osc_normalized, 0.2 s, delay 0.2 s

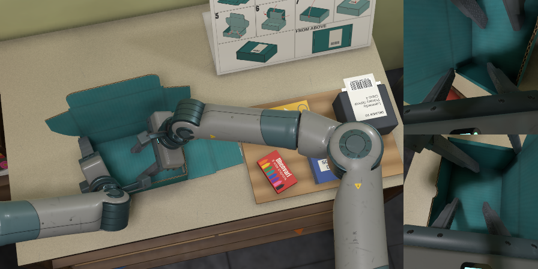R 642 57 19, -2 51 -86, 100 3 0, 61. L 669 164 61, 68 18 -71, -69 -16 -70, 83. Base. Camera 255 -6 1324, 31 -7 -95, -22 -97 0

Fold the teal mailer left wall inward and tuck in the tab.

[0.008, -0.075, 0.181, -0.075, 0.007, -0.014, 0.78, -0.010, -0.080, 0.053, -0.045, 0.192, -0.131, -0.29, 0.000, 0.000, 0.000]
